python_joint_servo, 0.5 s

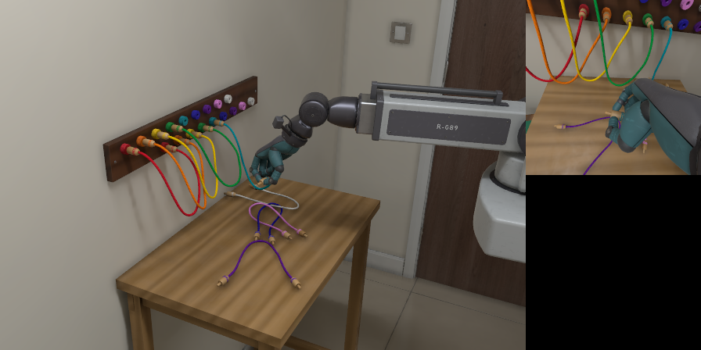R joints -14 91 17 -2 -59 53, 637 178 198, 1 47 -88, 86 -45 -23, 0, tips 14 36 105, 19 58 103, 7 32 70, -8 29 64, -17 31 56. Torso joints 703. Base. Camera 149 1295 784, 36 -83 -42, -91 -40 1
arm.servo_j([-0.247, 1.593, 0.017, -0.032, -1.025, 0.929])
arm.gripper.move(0.000)
arm.move_thumb(0.014, 0.036, 0.105)
arm.move_index(0.019, 0.058, 0.103)
arm.move_middle(0.007, 0.032, 0.070)
arm.move_ring(-0.008, 0.029, 0.064)
arm.move_little(-0.017, 0.031, 0.056)
torso.move(0.703)
base.move(0.000, 0.000, 0.000)

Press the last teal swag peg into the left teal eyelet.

arm.servo_j([-0.157, 1.393, 0.018, 0.417, -0.866, 0.066])
arm.move_thumb(0.022, 0.065, 0.081)
arm.move_index(0.026, 0.033, 0.079)
arm.move_ring(-0.008, 0.029, 0.062)
arm.move_little(-0.016, 0.031, 0.057)
